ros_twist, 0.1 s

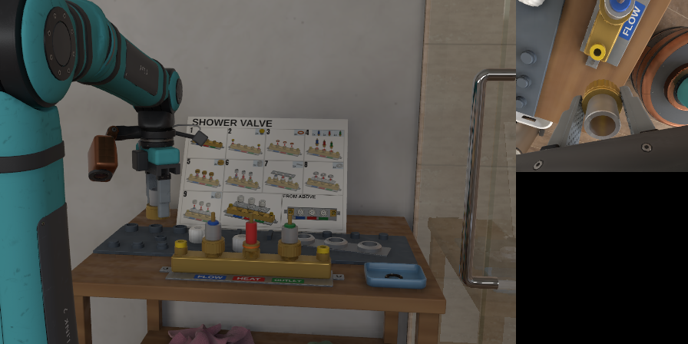R 546 -113 136, 0 1 -100, -92 -39 -1, 45. Camera -603 -155 421, 97 -13 -19, -13 -99 1

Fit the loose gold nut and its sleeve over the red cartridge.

twist: {linear: {x: -0.020, y: -0.173, z: 0.072}, angular: {x: 0.00, y: 0.00, z: 0.00}}
gripper: {position: 0.031}
